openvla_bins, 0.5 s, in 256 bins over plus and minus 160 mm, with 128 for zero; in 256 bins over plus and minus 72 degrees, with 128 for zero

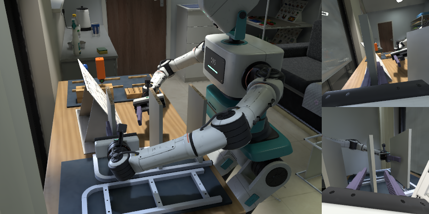R -42 47 1134, 4 44 -90, -98 21 6, 65. L -169 62 1037, -26 -38 89, 97 -11 24, 12. Base. Camera 675, 0 -90 -43

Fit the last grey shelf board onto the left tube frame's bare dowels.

128 128 128 128 128 128 130 128 136 132 127 128 127 1 128 128 128
